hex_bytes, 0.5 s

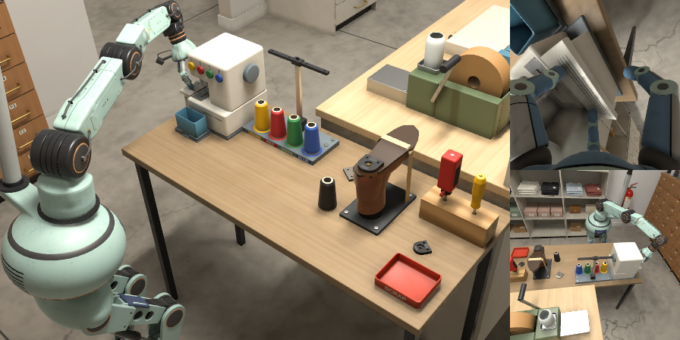R -290 1124 1891, 30 91 -28, 25 20 95, 96, tips 0 -57 146, 48 27 147, -50 24 145. Base. Camera 2025, -5 63 77, 100 7 0

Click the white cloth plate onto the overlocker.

7E97F47AF8008008005358007FD80D81280E80080A835812800800800
